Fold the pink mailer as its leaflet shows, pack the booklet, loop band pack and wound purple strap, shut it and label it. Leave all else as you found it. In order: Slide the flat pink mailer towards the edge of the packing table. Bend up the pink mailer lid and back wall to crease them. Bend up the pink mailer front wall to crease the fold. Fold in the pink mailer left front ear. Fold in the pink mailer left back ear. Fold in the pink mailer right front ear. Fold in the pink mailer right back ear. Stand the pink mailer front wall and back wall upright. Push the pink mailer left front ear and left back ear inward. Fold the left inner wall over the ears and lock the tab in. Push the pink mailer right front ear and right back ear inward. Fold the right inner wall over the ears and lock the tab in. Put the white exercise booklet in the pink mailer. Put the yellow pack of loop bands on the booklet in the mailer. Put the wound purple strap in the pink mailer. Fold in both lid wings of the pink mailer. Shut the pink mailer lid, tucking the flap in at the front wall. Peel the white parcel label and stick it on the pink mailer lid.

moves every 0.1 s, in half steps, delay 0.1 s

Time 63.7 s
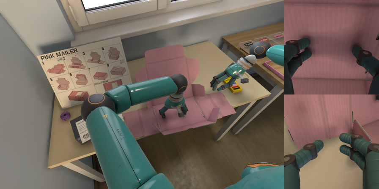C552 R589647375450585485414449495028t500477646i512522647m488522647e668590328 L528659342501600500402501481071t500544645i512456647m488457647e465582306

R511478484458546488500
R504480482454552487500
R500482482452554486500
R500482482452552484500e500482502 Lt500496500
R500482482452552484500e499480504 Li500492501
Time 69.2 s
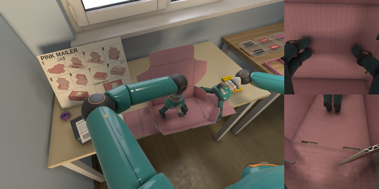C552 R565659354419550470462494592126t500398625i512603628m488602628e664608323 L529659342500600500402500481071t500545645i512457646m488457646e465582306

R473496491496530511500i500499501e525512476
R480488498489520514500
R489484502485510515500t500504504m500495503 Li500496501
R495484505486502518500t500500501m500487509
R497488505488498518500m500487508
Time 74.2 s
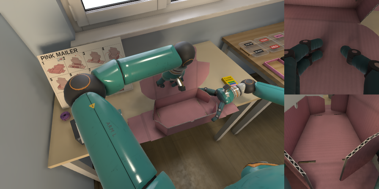C552 R566655354407523473472500596126t500408634i512585639m488581642e667619314 L522623362490594532405500469030t500524646i512477647m488477647e464562305

Rt500511506i500484507m500484506 L491510464481482484500t500508500i500492500m500491500
L488516438472474476500m500491500
L487518424465468469500m500493500
Rt500511506 L481520419462460464500m500496500
L478520428465452462500m500499500
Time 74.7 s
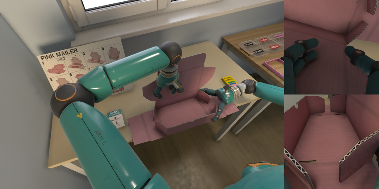C552 R566655353407523473472499596126t500409635i512580642m488579643e667619314 L519625348505599510415509448047t500532646i512470647m488467647e457564300

L472520444471446464500m500502500e443514438
L467522461480442466500m500503500e446508432
Rt500511506i500488505m500488505 L464524475486438469500
L463522480488436469500
L463522482488436469500
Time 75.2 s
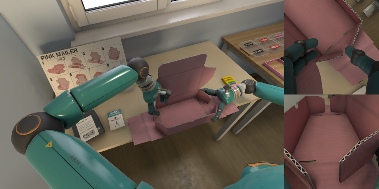C552 R566655353407523473472499596126t500409635i512580642m488580643e667619314 L512631336535594501459516410046t500532646i512469647m488468647e442568282

L460522484488436469500
L463522482487438471500
L465524483489438471500
L467528483491442474500
Rm500489504 L468540486492452478500
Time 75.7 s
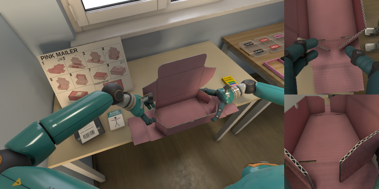C552 R566655353407523473472499596126t500409635i512580642m488580643e667619314 L502637331554582519521508403046t500532646i512469647m488468647e433567262

L472550488493462482500
L479566492496476489500e496512491
L485572495497488495500
L492546498
L496516499
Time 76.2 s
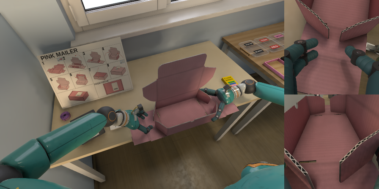C552 R566655353407523473472499596126t500409635i512580642m488580643e667619314 L497652329557577529545500411046t500532646i512469647m488469647e431569255

Rm500490504
hold
L504500501
L521504506
L538506512500502498500
L546506513
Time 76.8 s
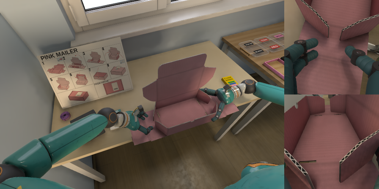C552 R566655353407523473472499596126t500409635i512580642m488580643e667619314 L498653329557577529545500411046t500532646i512469647m488469647e431571256

Ri500487505m500491503 L546504513
L540502512
L536500513
L525500509
L511498504
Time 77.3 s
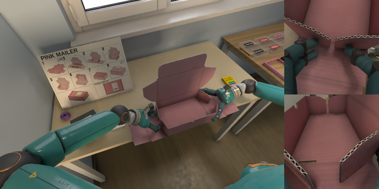C552 R566655353407523473472499596126t500409635i512580642m488580642e667619314 L509654332557577528545500410044t500530645i512470646m488469647e433575263

L492490498t500503501
L473482493t500497501i500503501m500504500
L448474484502502500500t500495500i500505500m500505500
Ri500486505m500492503 L435468477506506501500t500494500i500505500m500505500
L434470473511516504500t500495500i500505500m500505500
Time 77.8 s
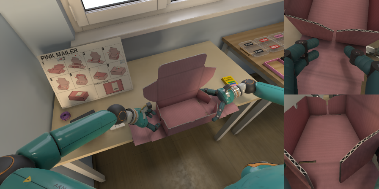C552 R566655353407523472472499596126t500409635i512580642m488580642e667619314 L504650331558576529544500410040t500529646i512472647m488471647e432572259

L442476472519526508500t500493498i500505499m500505499
L456488475531536510500t500479492i500516495m500516495
L468500475538546512500t500501500i500501500m500502500
L474508476542552514500t500506502
L478510477546556515500
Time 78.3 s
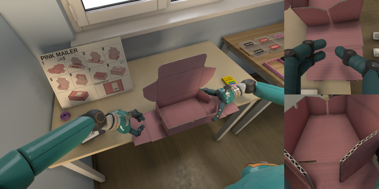C552 R566655353407523472472500596126t500409635i512580642m488580642e667619314 L490645323561574530518524405013t500514642i512484644m488483644e431564246

Rm500493503 L480510476546558515500m500497501
L480510476546558515500
L480512478546556515500
L480512478546556515500
L480512476546554515500
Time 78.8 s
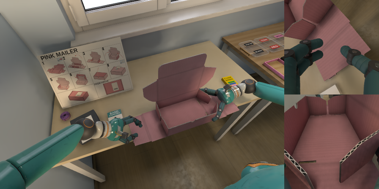C552 R566655353407523472471500596126t500409635i512580642m488580642e667619314 L485647317566569527467560427030t500524645i512478646m488478647e430563242

L481516474544552515500e501494496
L481524474539544510500
Rm500494502 L480530476530534504500
L486542477521522498500
L495546483513512494500
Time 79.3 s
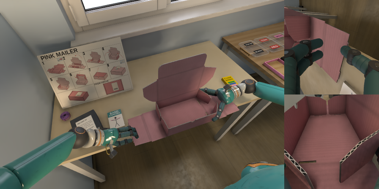C552 R566655353407523472471500596126t500409635i512580642m488580642e667619314 L480653310571566524439575473030t500524645i512478647m488477647e430564241

L509542494505506495500
L522530504503502496500
L529514508
L529500510e499514496
L523482509e500506492
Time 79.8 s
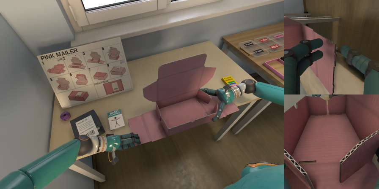C552 R566655353407523472471500596126t500409635i512580642m488580642e667619314 L483661308575561524441579482030t500524645i512478647m488477647e429572243

L517468507e499488494
L514446513e502464498
Rm500495502 L515430517
L522418523
L533414529t500499500
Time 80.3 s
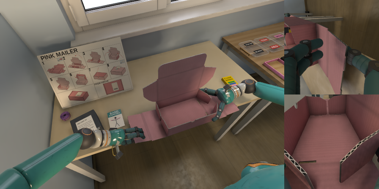C552 R566655353407523472471500596126t500409635i512580642m488580642e667619314 L488650311575562524441579482030t500525646i512478647m488477647e430567241

L548420534500500498500
L564428537
L576444538t500498500
L581460534
Rm500496502 L582474530t500498499
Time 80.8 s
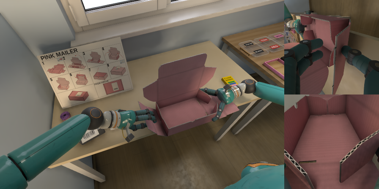C552 R566655353407523472471500596126t500409635i512580642m488580642e667619314 L502630320575562524441579482031t500525646i512478647m488477647e430564244

L577488525e504530552
L561498520e505524546
R498508498e497498504 L546502515t500499500
L523502509
L505500503
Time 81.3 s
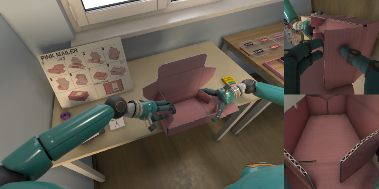C552 R566655353407523472471500596126t500409635i512580642m488581641e667619315 L520627326575562524441578482030t500524645i512477647m488477647e431571256

L481504494
L458500486t500498500
L433504480
L413508477
L400508478497500504500
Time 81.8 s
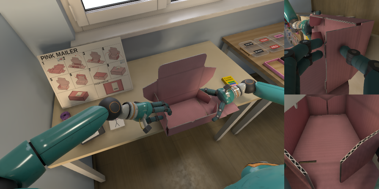C552 R566655353407523472471500596126t500409635i512580642m488581642e667619315 L513627324575562524441579482029t500523645i512477647m488477647e431567250

L395508485496500509500
L394514487495500515500t500501500
L398520488494500519500
L403536483491500525500
L416546481491500527500
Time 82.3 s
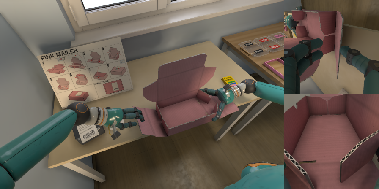C552 R566655353407523472471500596126t500409635i512580642m488581642e667619315 L485630319569569522434572479030t500524645i512477647m488477647e431557241

L449534488494500519500
L482512496
hold
hold
hold
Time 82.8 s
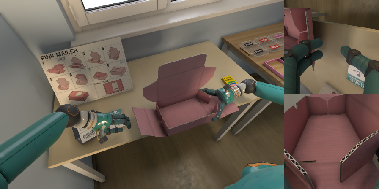C552 R566655353407523472471500596126t500409635i512580642m488581642e667619315 L473637316559579519425562477030t500524645i512477647m488477647e432556240

hold
hold
L500500502
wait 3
Rt500509505i500491504m500498501 L523522509500498500500
Rt500507504i500495502m500499501 L544540515
Rt500506504i500498502 L557538521498498498500
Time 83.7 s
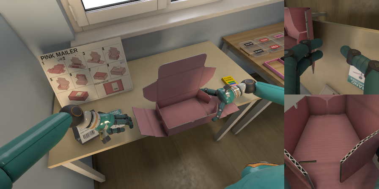C552 R566655353407523472471500596126t500409635i512580641m488581641e667619315 L476640318559579519425562476030t500524645i512477647m488477647e431558241

Rt500505504i500499501m500499501 L562522525
Rt500504503i500499501m500499501 L571506524500498500500
R498506500500500500500i500499500m500499500 L575492525e502524533
Rt500504502 L575486525e503522537
Ri500499500m500499500 L575484525e504526540
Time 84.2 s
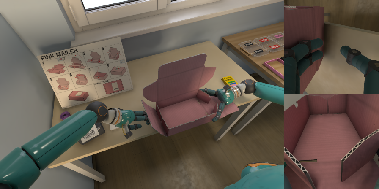C552 R567656353407524472471500596126t500409635i512583640m488583641e667619315 L495643324559579519425562475030t500524645i512477647m488477647e430569248

Rt500503502 L573488525e508532544
Ri500499500 L571492524e511532549
L567502521e514536552
R498500500i500499500m500499501 L559506520e513530545
L538506512i500496501m500496501
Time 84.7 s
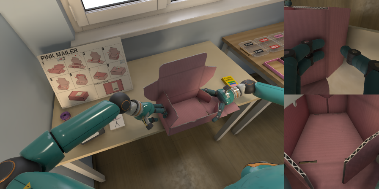C552 R567656353407524472471500596126t500409635i512585639m488585640e667619315 L513641330558579519425561475025t500524645i512482645m488482645e433577261

Li500492503
Ri500498502 L506506501i500491503m500492503
Li500492503m500493502
Li500493502
Li500494502
